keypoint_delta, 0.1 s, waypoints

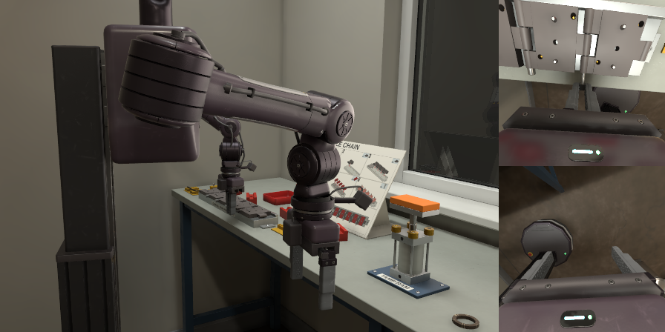R 101 332 737, -1 100 0, 28 0 -96, 110. L -63 430 1563, 0 100 0, 49 0 -87, 10. Base. Camera 471, 0 17 98, 100 0 0

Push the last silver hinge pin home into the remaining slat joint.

R499501499501499501503500502 L504500503494500508504500490 B500500500
